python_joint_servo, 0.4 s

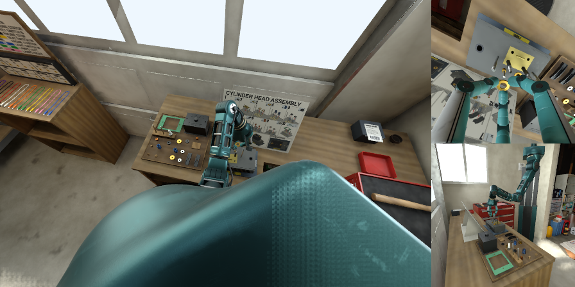R joints 49 25 89 -43 -111 -103, 303 -366 1020, 0 0 -100, 80 59 0, 21, tips 0 -18 152, 17 10 152, -16 9 152. Torso joints 837. Base. Head -39 61. Camera 80 -41 1714, 37 -30 -88, -63 -77 0
arm.servo_j([0.856, 0.432, 1.554, -0.758, -1.933, -1.791])
arm.gripper.move(0.021)
arm.move_thumb(0.000, -0.018, 0.152)
arm.move_index(0.017, 0.010, 0.152)
arm.move_middle(-0.016, 0.009, 0.152)
torso.move(0.837)
base.move(0.000, 0.000, 0.000)
head.move(-0.687, 1.070)

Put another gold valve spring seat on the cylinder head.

arm.servo_j([0.851, 0.418, 1.513, -0.745, -1.894, -1.749])
arm.gripper.move(0.006)
arm.move_thumb(0.000, -0.015, 0.151)
arm.move_index(0.014, 0.008, 0.151)
arm.move_middle(-0.014, 0.008, 0.151)
